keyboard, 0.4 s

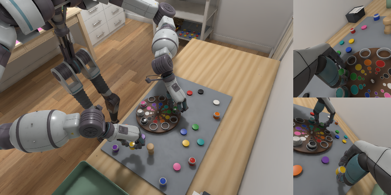R -131 760 375, 1 100 0, 100 -1 1, 23, tips 21 33 153, 30 77 155, 5 77 154. L 89 789 587, 0 100 0, -66 0 76, 27, tips 21 -33 153, 30 -81 155, 5 -80 155. Base. Camera 846, -6 76 65, 100 8 0

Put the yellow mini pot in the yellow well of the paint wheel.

R> d70 r7 w53 x15 thumb 0 1 0 index -1 -2 -1 L> d1 r7 s1 z20 thumb 1 10 0 index 0 -11 0 middle 0 -10 0
